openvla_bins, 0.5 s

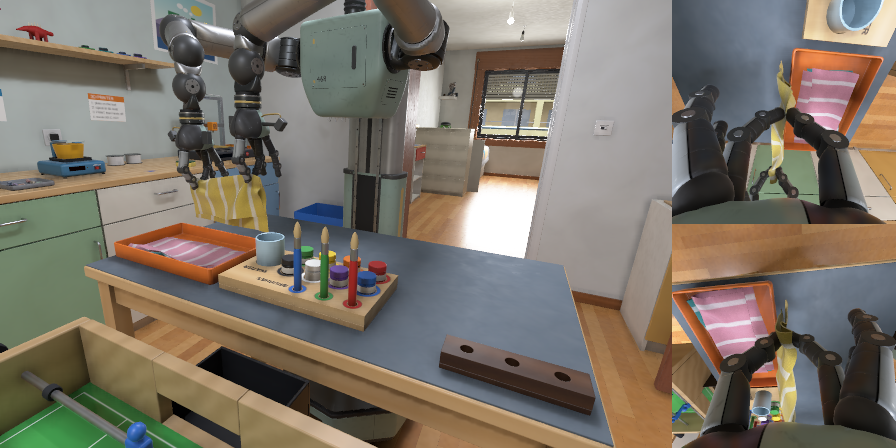R -364 -109 928, -2 96 27, 47 -23 85, 0, tips 0 -9 146, 23 77 145, 0 8 148, -23 87 141. L -201 -117 833, -3 96 28, -45 24 -86, 0, tips 0 11 146, 23 -78 145, 0 -6 147, -23 -78 145. Base. Camera 318, 2 -96 -29

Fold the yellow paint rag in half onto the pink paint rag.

120 133 116 128 128 128 0 128 128 128 128 128 128 128 128 128 128 128 128 120 134 113 128 128 128 0 128 128 128 128 128 128 128 128 128 128 128 128 128 128 128
